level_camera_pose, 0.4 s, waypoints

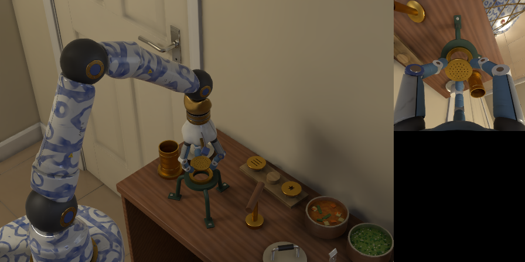R -30 1171 1273, 0 100 0, -94 0 35, 50, tips 0 -34 146, 28 16 146, -29 17 146. Base. Camera 2117, -2 64 77, 100 3 0
R492793568500600500406500535050t500500500i500500500m500500500 B500500500

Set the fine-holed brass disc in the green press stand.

R492797566500600500406500535035t500505499i493496498m507497498
